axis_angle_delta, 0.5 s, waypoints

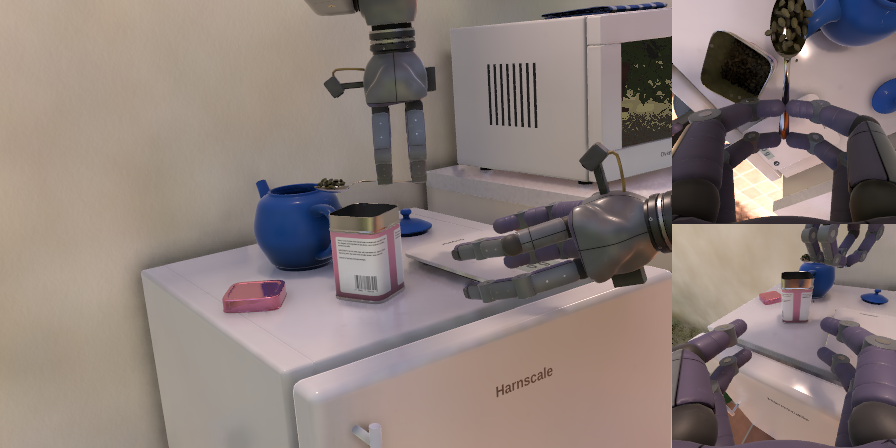R 524 -14 926, 87 42 -26, 44 -90 0, 92, tips 22 -56 176, 22 56 176, -22 56 176, -22 -56 176. L 727 -37 980, 0 1 -100, 83 -56 0, 0, tips 22 10 155, 22 -9 155, -22 -12 156, -22 12 156. Camera -113 542 1178, 85 -47 -23, -51 -86 -9

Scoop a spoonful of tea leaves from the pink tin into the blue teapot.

right position: 0.0 0.0 0.0; gripper: 9.2; thumb: 0.0 0.0 0.0; index: 0.0 -0.1 0.0; middle: 0.0 0.0 0.0; ring: 0.0 0.0 0.0
left position: 8.1 2.4 0.2; rotation: -0.02 -0.12 -0.99 22.3; gripper: 0.0; thumb: 0.0 -0.1 0.0; index: 0.0 0.2 -0.1; middle: 0.0 1.0 -0.7; ring: 0.0 -1.1 -0.8
